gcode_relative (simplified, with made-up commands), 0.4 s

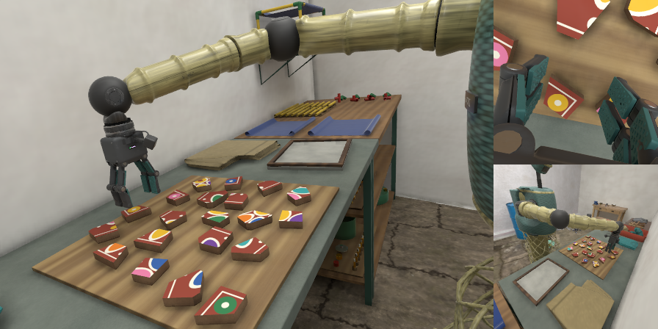R 864 76 85, -1 0 -100, 17 99 0, 70. Base. Camera 328 579 344, 41 -86 -31, -91 -38 -13

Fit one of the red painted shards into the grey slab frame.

G91 G1 X35.9 Y-15.8 Z-10.6 A-0.1 B-0.1 C-0.5 S70.9
